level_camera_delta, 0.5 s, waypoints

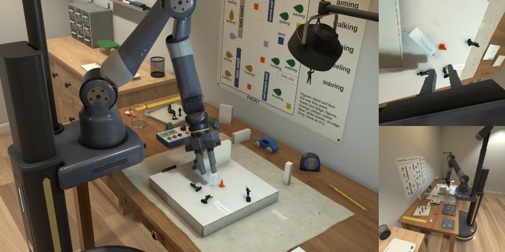R 75 749 1155, 23 88 -42, 84 -39 -37, 29. Base. Camera 861, 1 45 89, 100 -2 0

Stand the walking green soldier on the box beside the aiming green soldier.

R451501524459429532505
